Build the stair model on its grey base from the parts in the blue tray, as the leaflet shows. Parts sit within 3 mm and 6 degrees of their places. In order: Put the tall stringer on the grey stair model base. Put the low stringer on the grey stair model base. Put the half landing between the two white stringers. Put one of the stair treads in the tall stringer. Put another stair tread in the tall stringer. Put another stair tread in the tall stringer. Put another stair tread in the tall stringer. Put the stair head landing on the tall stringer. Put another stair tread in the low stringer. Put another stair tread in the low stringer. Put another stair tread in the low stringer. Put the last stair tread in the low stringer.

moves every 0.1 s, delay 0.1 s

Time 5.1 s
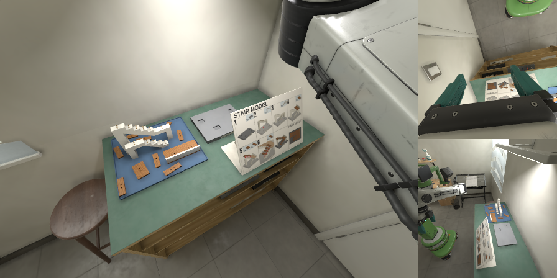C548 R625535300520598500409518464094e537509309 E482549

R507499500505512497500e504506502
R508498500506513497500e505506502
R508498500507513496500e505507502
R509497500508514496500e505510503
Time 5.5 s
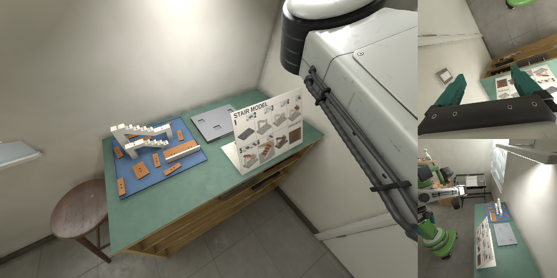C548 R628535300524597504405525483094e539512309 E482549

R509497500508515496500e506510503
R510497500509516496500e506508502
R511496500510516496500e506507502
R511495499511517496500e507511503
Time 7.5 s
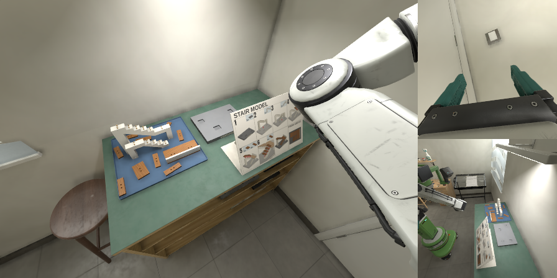C548 R651517303571560536467484593094e556538312 E482549

R504481507526510499500e512519497
R503480508527508499500e513519496
R500480510527506499500e512520495
R498481510527504500500e513520494
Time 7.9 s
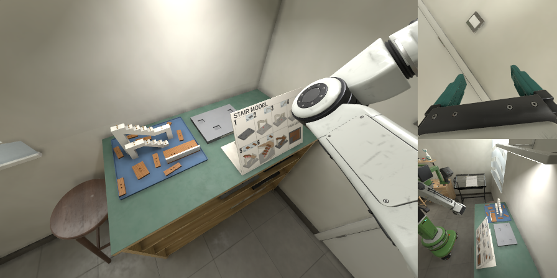C548 R652508307579541545480447582094e562548310 E482549

R496481512527503502500e513520494
R494482513527501503500e514520493
R491483515526499504500e513520493
R490484516526496505500e514520492
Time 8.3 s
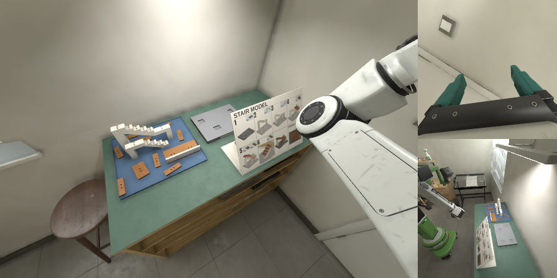C548 R650500312580524555485419556094e568556308 E482549

R489486518525494507500e516519491
R488488519524492509500e518519490
R488491521522490511500e521518489
R490494523520487513500e526515487
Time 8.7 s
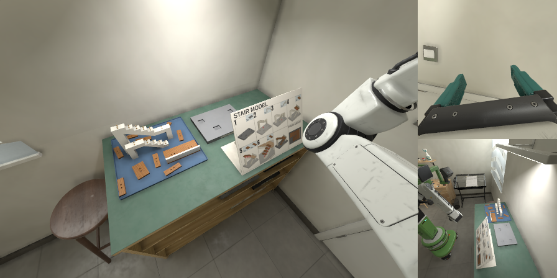C548 R645495320572511568492403523094e575563304 E482549

R494498524515485515500e533512485
R498501522510484516500e538507484
R500503519504483516500e542501483
R499502515500483513500e542497482
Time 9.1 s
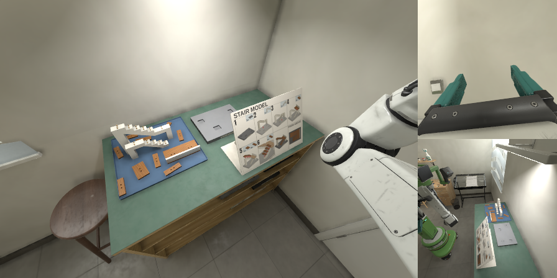C548 R643494330554510583512401505094e590567297 E482549

R494499512498483509500e540495482
R486497511497481506500e536495482
R477496511496480504500e531494483
R467497510496479502500e527495483
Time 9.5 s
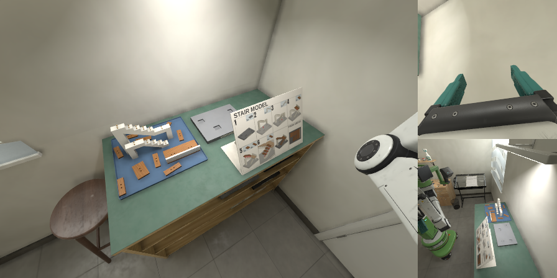C548 R639494336530519593522403512094e605565290 E482549

R458499510495478501500e524496484
R451502508494477500500e521497485
R445506505493477499500e519497485
R441512501491476499500e518497485
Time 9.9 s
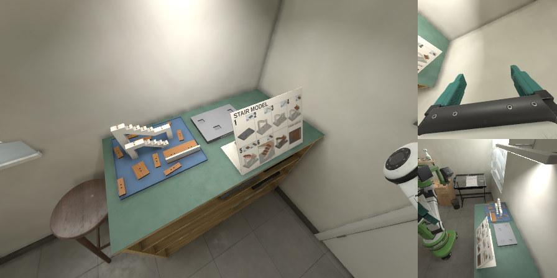C548 R624494339504526597519405524094e612564285 E482549

R440518496489476500500e516498485
R441524491487477500500e516499484
R443529485485478500500e515498485
R446534479482478500500e515498485
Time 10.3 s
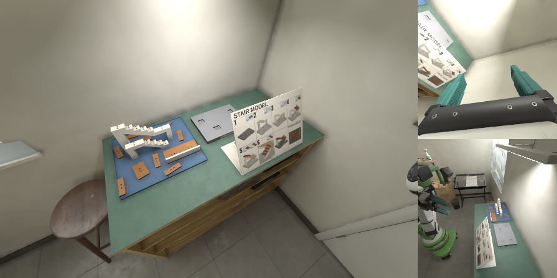C548 R596504338471543586506411546094e620564277 E482549

R449537473480479500500e515497484
R453539467479480500500e514498483
R457541461477481499500e513498484
R462541455476483499500e513498483
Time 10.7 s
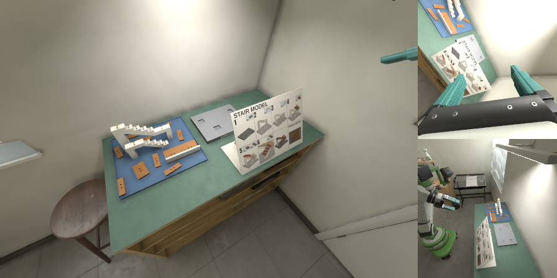C548 R575520326450564559490428569094e626563271 E482549

R467540450474484499500e513498483
R472539446473484499500e512499482
R476536442473484498500e511499483
R480532438473484497500e510498485
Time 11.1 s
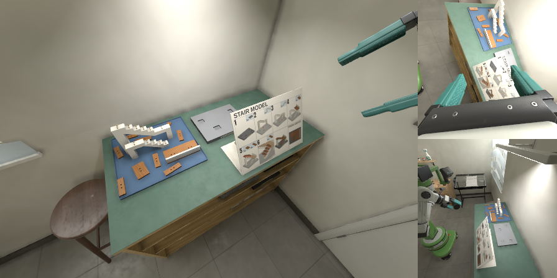C548 R562537305442579519471458586094e631563263 E482549

R484529436473482496500e509497486
R485526435473476496500e508494490
R483522444479467497500e505489501
R482517467491463501500e498486515
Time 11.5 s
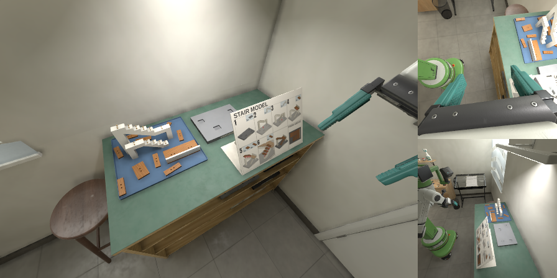C548 R555549278449581472444493583094e634561260 E482549

R482512492502465505500e493486523
R482510509508469508500e490487525
R482510516511473509500e489487524
R482510518513475508500e489488523
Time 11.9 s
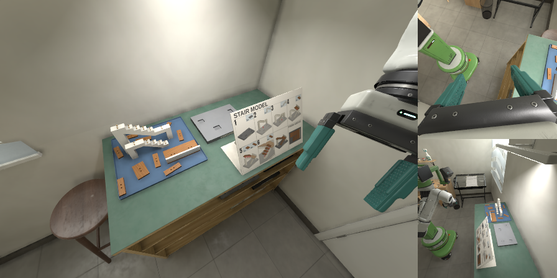C548 R547555276462579452413487547094e630556269 E482549

R482510519513476508500e487488523
R482510520513476508500e486489522
R482510519513476507500e487490521
R482509518513476507500e487488520
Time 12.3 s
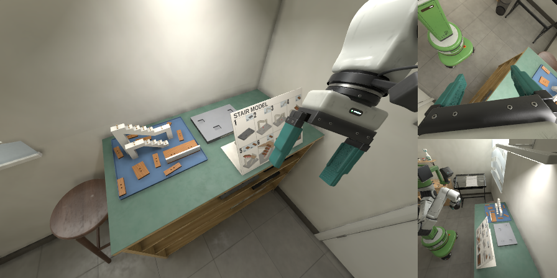C548 R540559284469584455405471510094e624551279 E482549

R482509518513477506500e487489519
R483510518512477506500e485491518
R483510517511477505500e486491517
R483509516511478505500e485491516
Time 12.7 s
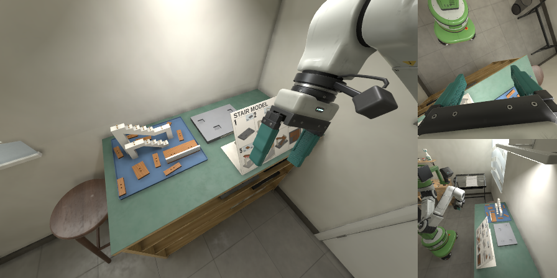C548 R532563291476589461411464472094e618547287 E482549

R483509515511478504500e484491516
R484508514511478504500e486491514
R485508514510478504500e486491513
R485508513509479503500e485492513
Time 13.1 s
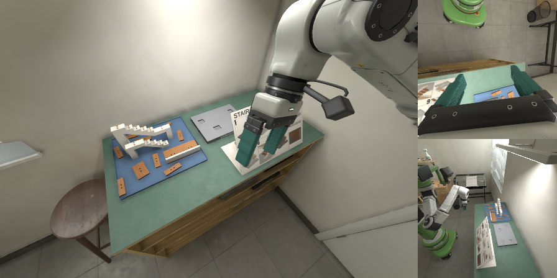C548 R526567297482593468428465440094e612543293 E482549

R485507512509479502500e484492513
R485507512509480502500e486493511
R486506512508480502500e487493510
R487506511508481501500e485494510
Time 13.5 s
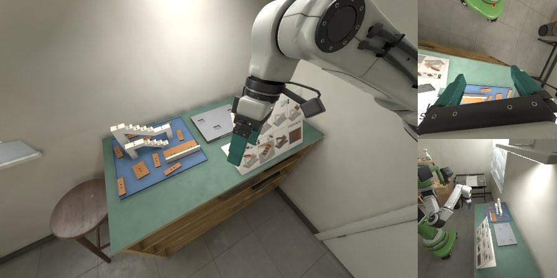C548 R520570302487596474448471419094e606541297 E482549

R488506510508482501500e486493509
R488505509507482501500e488493508
R488504509506483501500e489493507
R489504509506484500500e488494507
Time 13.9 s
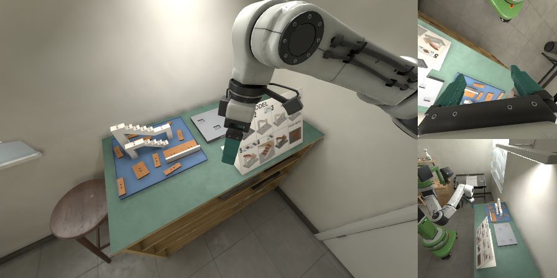C548 R514572307492598482476481405094e599537302 E482549

R490504508506485500500e489494506
R490504507506485500500e488495506
R490502507505486500500e490496505
R491503506505487499500e491496505
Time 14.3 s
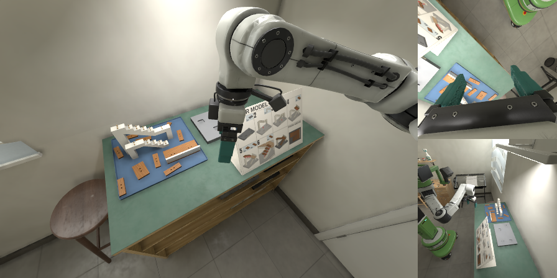C548 R510574310496599489498489401094e595535304 E482549

R492502506504488499500e490495505
R493502505504489500500e493497503
R493501505504490500500e493496503
R494502504503491499500e494497503
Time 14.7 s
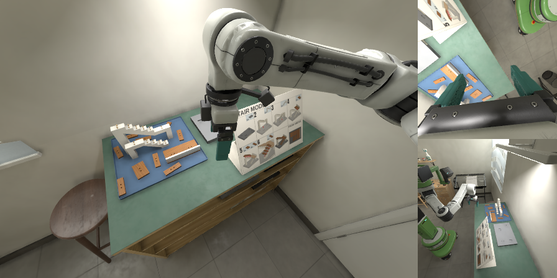C548 R506576313498600494515495401094e591534306 E482549

R494502504503492499500e493497503
R495499503503493500500
R496501502502494500500
R497501502501495499500
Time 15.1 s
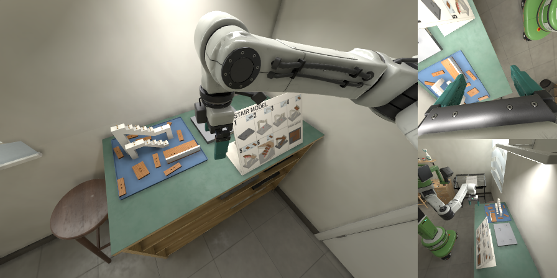C548 R504576314499600498526499403094e589532307 E482549

R498500502501497499500
R498500501501498500500
R499500501501498500500
hold
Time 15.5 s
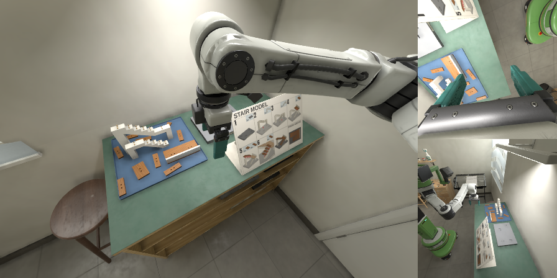C548 R503576315500600499530500405094e588532307 E482549

hold
hold
B501500500
B504499502
B509498504
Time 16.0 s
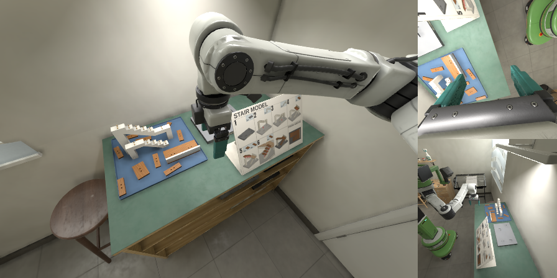C548 R503577315500600500531500405094e587532308 E482549

R500500500 B513498505
B517497507
B521496509
B525495510
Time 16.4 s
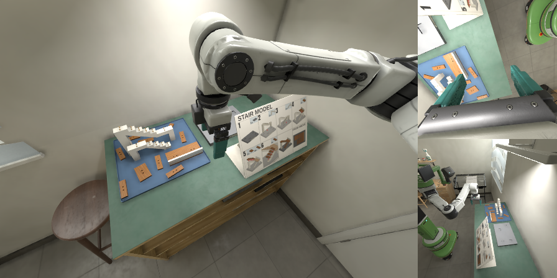C548 R503576315500600500531500405094e588532307 E482549

B528495511
B531494513
B533494514
B535494514
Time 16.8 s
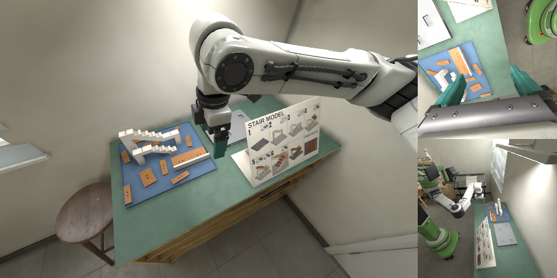C548 R503577315500600500531500405094e586532309 E482549

B536493515
B537493516
B538493515
B537493515
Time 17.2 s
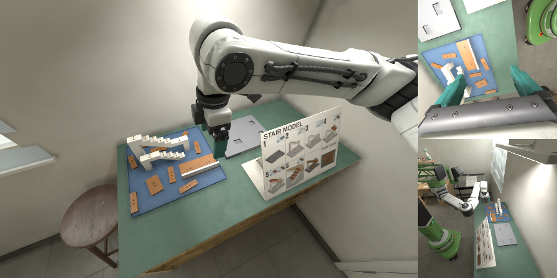C548 R503577315500600500531500405094e587532307 E482549

B536493515
B535494514
B534494514
B531494513
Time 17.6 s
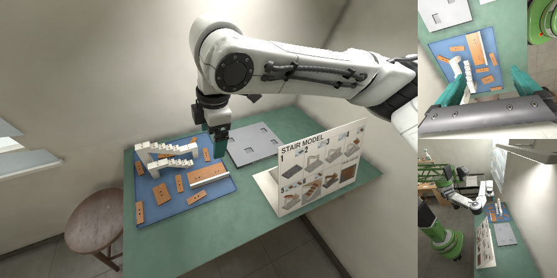C548 R503577315500600500531500405094e586532309 E482549

B528495511
B525495510
B522496509
B518497507
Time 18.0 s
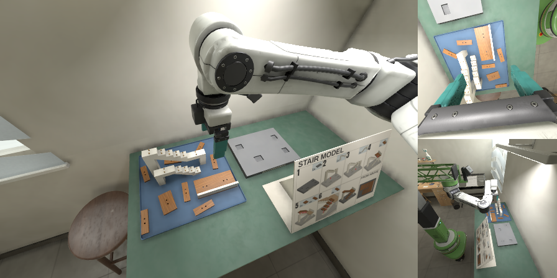C549 R503577315500600500531500405094e587532308 E482549

B513498506
B509498504
hold
hold
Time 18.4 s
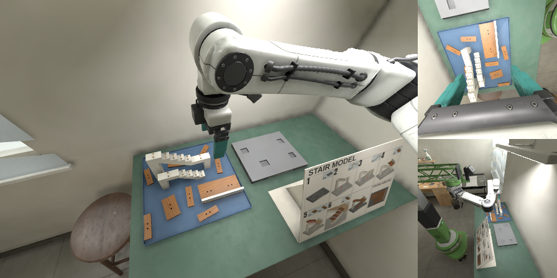C548 R503577315500600500531500405094e588532307 E482549

hold
hold
hold
hold
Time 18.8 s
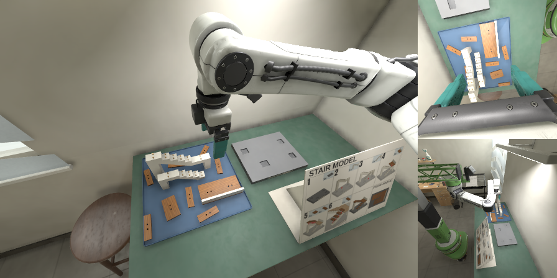C548 R503577315500600500531500405094e587532307 E482549

E500503
E502517
E504537
E505548
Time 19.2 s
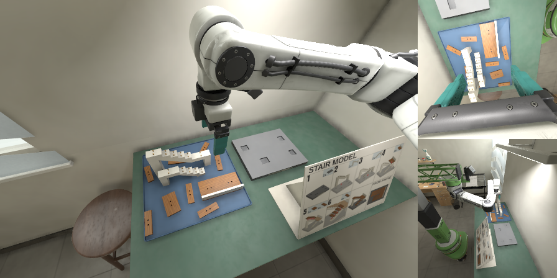C552 R504575316500600500531500405094e588531307 E482552

E504539
hold
hold
hold
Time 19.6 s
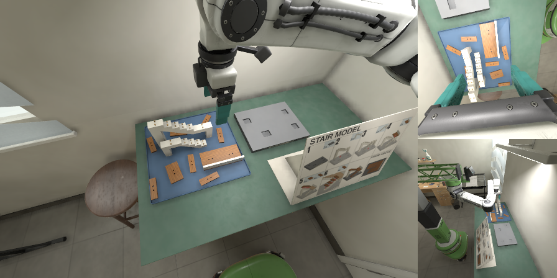C560 R505573318500600500529500404094e589529308 E483560

hold
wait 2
R492504502500500500494e495492504
R483509505500500500467e486485506
R473514509e476492509
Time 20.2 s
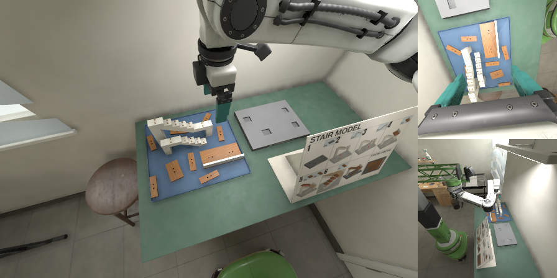C560 R504574319500600500529500404094e588527309 E483560

R466517511500500500460
R460520512500500500460
R458521513501500500467
R458522514
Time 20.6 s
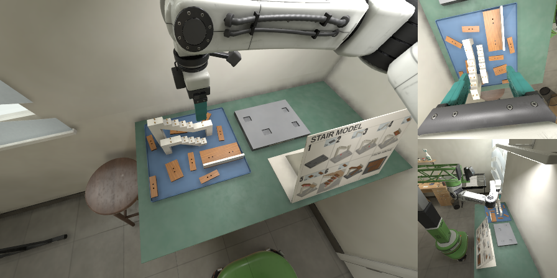C560 R488581324501600499529499404068e571528313 E483560

R459522513
R463519511e463507502
R469516510
R477511508
